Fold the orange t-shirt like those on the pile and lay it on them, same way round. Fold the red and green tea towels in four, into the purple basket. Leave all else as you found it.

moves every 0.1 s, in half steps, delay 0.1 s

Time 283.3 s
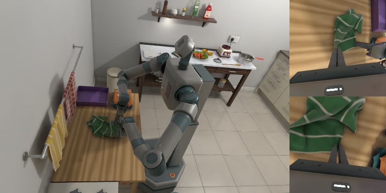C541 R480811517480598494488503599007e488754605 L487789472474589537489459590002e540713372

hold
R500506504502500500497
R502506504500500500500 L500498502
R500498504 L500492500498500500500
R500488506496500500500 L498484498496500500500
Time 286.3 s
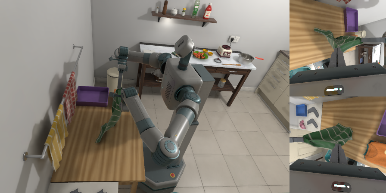C541 R483724525497585447490553584003e478714631 L491717471484583553490445583002e546678366

R530410509488498497500 L528426507508502498500e512470497
R534410506 L530426507506500500500e512466499
R536412506494498498500 L534428506504500500500
R540418504 L536434506
R540426504 L538440504
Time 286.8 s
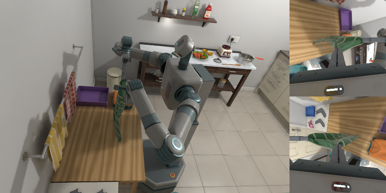C541 R489705527499581441490558581003e476702632 L497701473485581557490441580002e550672365

R538438504500500498500 L534448504
R536448504 L530456505
R530458503 L524466505
R522468503 L520476503
R514480501 L512484501
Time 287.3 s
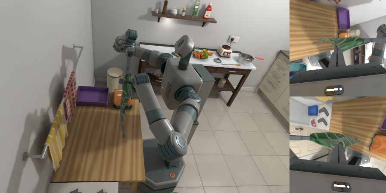C541 R496692527500581441491558581003e473690629 L504691473485581557490441580002e552666365

L506492502
hold
hold
hold
hold
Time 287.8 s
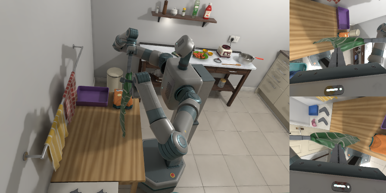C541 R497691527500581441491558581003e473689628 L504690474486581557490441580002e552665365

hold
hold
hold
hold
hold
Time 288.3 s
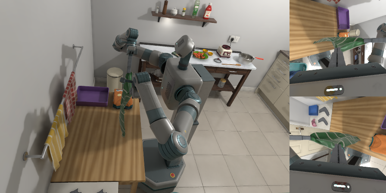C541 R497691527500581441491558581003e473689628 L504690474486581557490441580002e552665365

hold
hold
hold
hold
hold
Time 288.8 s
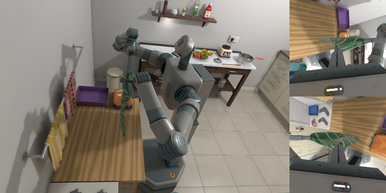C541 R497691527500581441491558581003e473689628 L504690474486581557490441580002e552665365

hold
hold
hold
hold
hold
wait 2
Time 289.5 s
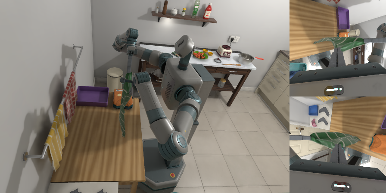C541 R497691527500581441491558581003e473689628 L504690474486581557490441580002e552665365

hold
hold
R500508502 L500508500
R498520504 L498518498
R490534504498500500500 L492534494
R484546505 L484546493
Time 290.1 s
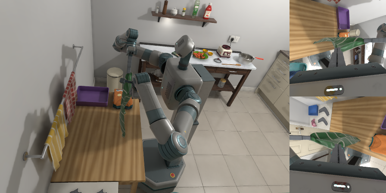C541 R497693528500581441491558581003e474692630 L504692473486581557490441580002e552667365

R472554503498500502500 L472554491500500502500
R462558502498502504500 L462560492
R448556498498504506500 L450558490498498504500
R438552497498504508500 L442554491498496506500e486524503
R434548495498504508500 L435550489498494508500e484524505
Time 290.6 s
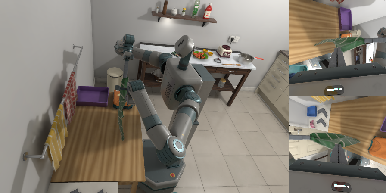C541 R489705528498580440490559580003e478703634 L496704471485581557491441580002e550674364

R432548495500506508500 L432548491498494508500e480522507
R432548493500506508500 L432548491498492510500e478524509
R432548493500508510500 L430546491496492510500e474528509
R432546493500508510500 L432548491496492510500e476526509
R432546493500508510500 L432546491496494510500
